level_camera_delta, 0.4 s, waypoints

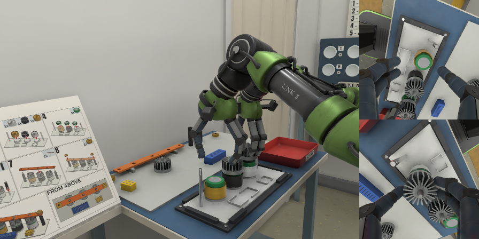R 183 283 792, 0 100 0, 32 0 -95, 47, tips 0 -32 145, 12 32 146, -12 33 146. L 80 247 647, 0 100 0, -88 0 47, 62, tips 0 40 146, 12 -39 146, -12 -39 146. Base. Camera 375, -1 24 97, 100 4 0

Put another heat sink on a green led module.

R498504500500501500485t500516496i500485497m500485497 L500500500500500500501t500500500i500500500m500500500 B501500500
